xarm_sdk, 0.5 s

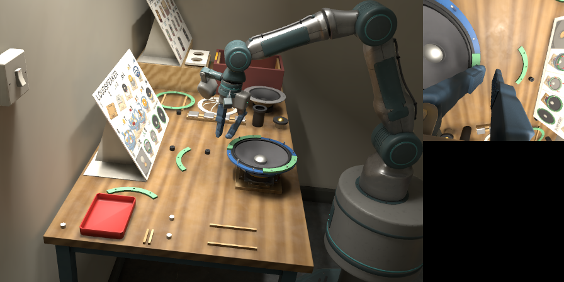R 525 257 124, 8 6 -100, 100 5 8, 18. Base. Camera 70 1373 762, 35 -80 -49, -90 -44 8
arm.set_servo_cartesian([524.8, 256.8, 123.8, 175.2, -3.1, 92.9])
arm.set_gripper_position(167)
base.move(0.0, 0.0, 0.0)

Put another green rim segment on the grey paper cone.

arm.set_servo_cartesian([636.8, 254.2, 86.2, 161.9, -0.4, 93.9])
